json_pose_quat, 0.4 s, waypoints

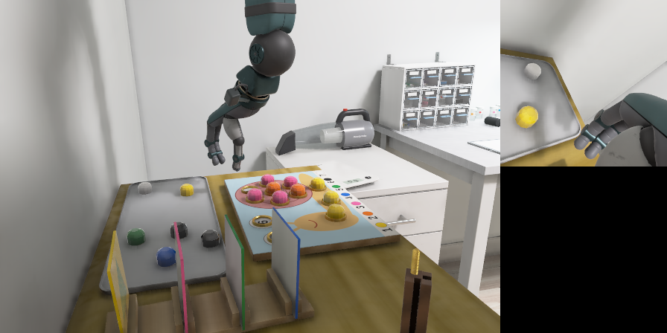R 426 -318 864, 1 -1 -100, 73 -68 2, 42, tips 15 19 124, 21 75 125, 4 76 125. Camera 323 413 1085, 7 -95 -30, -100 -7 -4
{"arm": {"position": [0.426, -0.318, 0.864], "rotation": [0.007, 0.916, 0.401, 0.003], "gripper": 0.042, "thumb": [0.015, 0.019, 0.124], "index": [0.021, 0.075, 0.125], "middle": [0.004, 0.076, 0.125]}}

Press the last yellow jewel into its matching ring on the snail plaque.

{"arm": {"position": [0.499, -0.293, 0.854], "rotation": [0.009, 0.889, 0.458, 0.006], "gripper": 0.043, "thumb": [0.015, 0.018, 0.124]}}
